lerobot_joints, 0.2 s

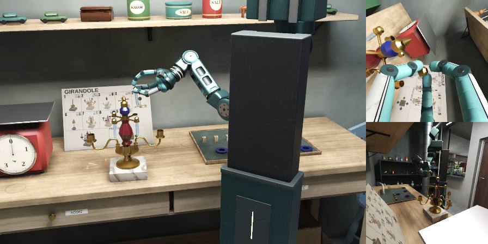R joints -78 36 96 60 -105 24, 10 593 354, -49 84 -25, 65 54 53, 17, tips 0 -18 152, 12 7 150, -16 9 152. Torso joints 775. Base. Camera -1200 -399 761, 79 51 -34, 53 -85 -1
{"j1.pos": -78.4, "j2.pos": 36.4, "j3.pos": 96.4, "j4.pos": 60.3, "j5.pos": -105.5, "j6.pos": 24.0, "grip.pos": 11, "thumb_x.pos": 0.0, "thumb_y.pos": -17.7, "thumb_z.pos": 151.9, "index_x.pos": 12.2, "index_y.pos": 7.0, "index_z.pos": 150.4, "middle_x.pos": -15.9, "middle_y.pos": 9.2, "middle_z.pos": 151.7, "t1.pos": 775.4, "forward.pos": 0.0, "left.pos": 0.0, "turn_left.pos": 0.0}

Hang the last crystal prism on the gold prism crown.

{"j1.pos": -79.1, "j2.pos": 34.7, "j3.pos": 94.5, "j4.pos": 59.9, "j5.pos": -103.8, "j6.pos": 19.2, "grip.pos": 1, "thumb_x.pos": 0.0, "thumb_y.pos": -15.1, "thumb_z.pos": 150.9, "index_x.pos": 12.4, "index_y.pos": 7.9, "index_z.pos": 150.4, "middle_x.pos": -14.9, "middle_y.pos": 5.2, "middle_z.pos": 150.7, "t1.pos": 775.4, "forward.pos": 0.0, "left.pos": 0.0, "turn_left.pos": 0.0}
